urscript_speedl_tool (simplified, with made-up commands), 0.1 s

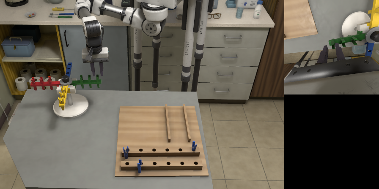R -202 825 1131, 1 100 0, -100 1 -7, 24. Base. Camera 1030, 0 64 76, 100 0 0

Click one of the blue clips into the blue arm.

speedl(in_tool([0.125, -0.131, -0.104, 0.00, 0.01, -0.14]), a=5)
rq_move(199)
set_base([0.000, 0.000, 0.00])
